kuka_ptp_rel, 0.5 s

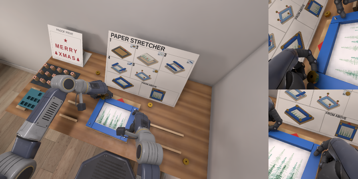R joints -9 -12 -4 100 15 -47 16, 407 -59 846, 0 43 -90, 100 -2 -1, 48, tips 16 4 124, 15 90 124, 6 43 74, -10 40 66, -22 39 59. L joints 1 10 -1 83 27 -67 -50, 482 124 834, 0 0 -100, -71 70 0, 6, tips 7 -32 107, 27 -61 108, 6 -45 69, -10 -42 61, -21 -40 56. Torso joints 686. Base. Camera 261 -104 1470, 45 12 -88, 33 -94 4

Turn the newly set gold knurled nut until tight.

R: GRIP(48.0)
R: SET_index({index_x 0.9, index_y -1.4, index_z 0.5})
L: PTP_REL {A1 0.00, A2 -0.04, A3 0.00, A4 0.05, A5 0.00, A6 0.00, A7 0.01}
L: GRIP(12.5)
L: SET_thumb({thumb_x -0.3, thumb_y 11.0, thumb_z 2.1})
L: SET_index({index_x 0.4, index_y -11.7, index_z 2.8})
